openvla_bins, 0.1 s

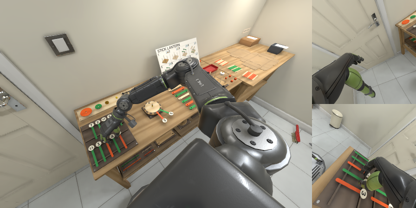R -221 180 598, -5 70 71, -82 38 -43, 18, tips 14 30 125, 23 63 126, 6 63 125, -10 40 66, -22 39 60. L -570 303 77, 0 67 74, 66 56 -51, 96, tips 15 12 123, 21 -106 124, 4 -106 125, -13 -107 122, -28 -104 102. Base. Head -41 48. Camera 605, 0 -67 -74

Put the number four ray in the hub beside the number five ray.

128 131 132 128 128 128 49 128 128 128 128 128 128 128 128 128 128 128 128 128 128 128 128 128 128 128 128 128 255 128 128 128 128 128 128 128 128 128 128 128 128 128 128 128 128 128 128 128 128
